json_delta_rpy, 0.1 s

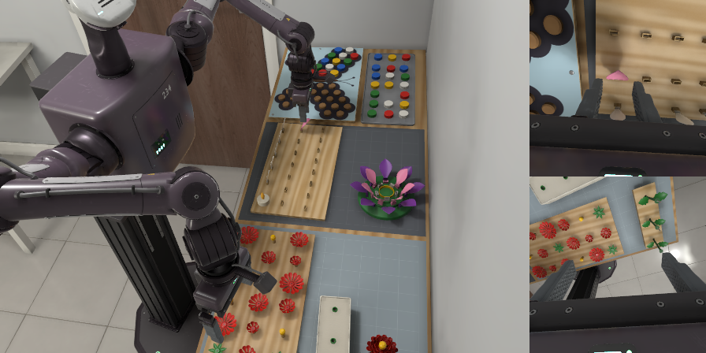R 441 -307 378, 0 0 -100, 0 -100 0, 110. L 244 528 91, 0 0 -100, 18 -98 1, 38. Base. Camera 756 -654 1191, -35 59 -73, 91 40 -11

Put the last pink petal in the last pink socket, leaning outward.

{"left": {"position": {"x": 0.0, "y": 0.1, "z": -2.0}}}
